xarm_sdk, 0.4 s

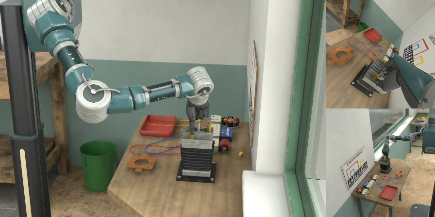R 517 -169 182, 0 -1 -100, 1 100 -1, 6, tips 16 32 124, 16 62 125, 6 45 63, -10 43 56, -22 42 51. Base. Camera 474 -1678 829, -3 93 -36, 100 4 0
arm.set_servo_cartesian([517.4, -169.1, 182.4, -179.7, 0.2, 179.4])
arm.set_gripper_position(55)
arm.move_thumb(16.4, 32.1, 124.2)
arm.move_index(15.8, 61.9, 125.4)
arm.move_middle(6.4, 44.8, 63.0)
arm.move_ring(-10.3, 42.7, 55.6)
arm.move_little(-22.0, 41.8, 50.7)
base.move(0.0, 0.0, 0.0)

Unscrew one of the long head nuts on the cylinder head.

arm.set_servo_cartesian([516.4, -168.8, 183.9, -180.2, 0.4, 124.5])
arm.set_gripper_position(81)
arm.move_thumb(16.7, 30.7, 124.2)
arm.move_index(14.8, 62.9, 125.4)
arm.move_middle(6.4, 45.3, 67.0)
arm.move_ring(-10.3, 41.2, 59.6)
arm.move_little(-21.4, 40.3, 53.7)
base.move(-0.1, 0.1, 0.0)
